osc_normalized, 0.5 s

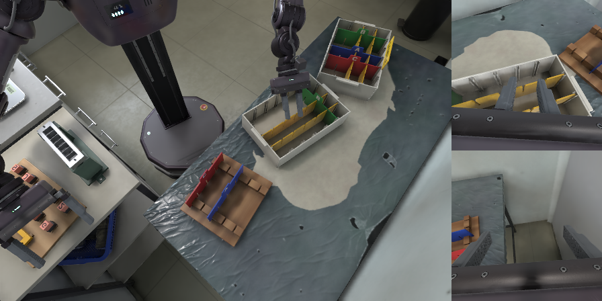R 600 -357 289, 75 23 -63, 28 -96 -1, 110. L 518 309 140, 75 -22 -63, -28 -96 0, 30. Base. Camera 816 -54 825, -39 15 -91, 47 88 -5

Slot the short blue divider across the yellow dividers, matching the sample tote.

[-0.002, -0.001, 0.001, 0.000, 0.000, 0.000, -1.00, 0.224, -0.713, 0.040, -0.007, 0.006, -0.520, 0.45, 0.000, 0.000, 0.000]
